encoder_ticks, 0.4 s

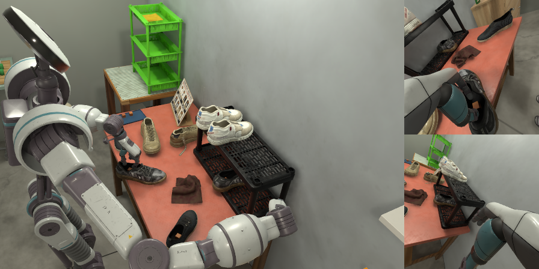R joints 43 64 -27 74 104 -64 -56, 698 -564 302, 12 13 -98, 70 69 18, 119, tips 21 -12 152, 30 128 154, 6 128 155. L joints -3 50 -23 130 34 -66 6, 363 216 87, -13 11 -98, -78 60 17, 14, tips 22 -35 153, 23 -85 154, 9 -55 86. Torso joints 562. Base. Camera -20 -1189 1399, 40 69 -61, 88 -46 7
2541,2772,1738,2892,3230,1325,1416,119,21,-12,152,30,128,154,6,128,155,2017,2613,1782,3530,2439,1298,2118,14,22,-35,153,23,-85,154,9,-55,86,562,0,0,2048

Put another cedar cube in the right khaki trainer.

2541,2772,1737,2892,3229,1325,1417,119,21,-12,152,30,128,154,6,129,155,2023,2669,1863,3575,2527,1261,2149,20,21,-30,153,23,-86,154,9,-54,90,562,0,0,2048
